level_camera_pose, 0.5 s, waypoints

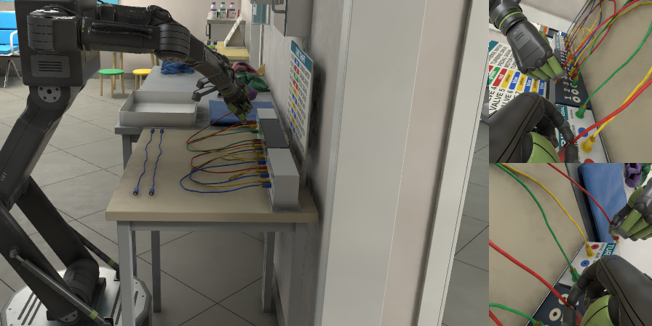R 23 508 1774, 58 80 -16, -3 22 97, 0, tips 17 36 107, 19 54 109, 6 44 68, -10 42 60, -21 40 54. L 14 508 1956, 56 82 -15, -5 21 98, 0, tips 17 -36 106, 19 -54 108, 6 -43 67, -10 -41 60, -21 -41 54. Base. Camera 597, 1 34 94, 100 -3 0
R506627694558580484497522597000t500500500i500500500m500500500r500500500l500500500 L503627739556582485495521598000t500500500i500500500m500500500r500500500l500500500 B500500500

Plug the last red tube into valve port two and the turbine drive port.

R506633694553583484494522597000t500503499i501496498r500500499 L504634739550585484496521598000t501495498i501504498l499500499 B501500500
